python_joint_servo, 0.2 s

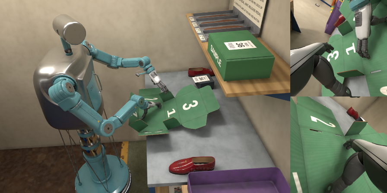R joints 31 3 -53 82 16 -59 12, 450 63 847, 2 2 -100, 75 66 3, 96, tips 15 -37 105, 21 130 107, 4 130 108. L joints 35 37 -34 101 54 -58 -35, 533 175 975, 36 4 -93, -44 89 -13, 96, tips 15 36 106, 21 -130 107, 4 -130 108. Torso joints 393. Base. Camera 485 -1147 1901, -4 80 -60, 100 -1 -8
right.servo_j([0.541, 0.055, -0.923, 1.440, 0.275, -1.029, 0.212])
right.gripper.move(0.096)
right.move_thumb(0.015, -0.037, 0.105)
right.move_index(0.021, 0.130, 0.107)
right.move_middle(0.004, 0.130, 0.108)
left.servo_j([0.619, 0.643, -0.601, 1.761, 0.951, -1.010, -0.607])
left.gripper.move(0.096)
left.move_thumb(0.015, 0.036, 0.106)
left.move_index(0.021, -0.130, 0.107)
left.move_middle(0.004, -0.130, 0.108)
torso.move(0.393)
base.move(0.000, 0.000, 0.000)

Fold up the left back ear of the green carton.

right.servo_j([0.537, 0.052, -0.925, 1.405, 0.278, -1.010, 0.208])
right.move_thumb(0.017, -0.029, 0.111)
right.move_index(0.021, 0.129, 0.108)
right.move_middle(0.004, 0.127, 0.111)
left.servo_j([0.620, 0.615, -0.567, 1.724, 0.952, -1.038, -0.485])
left.move_thumb(0.015, 0.036, 0.107)
left.move_index(0.021, -0.130, 0.108)
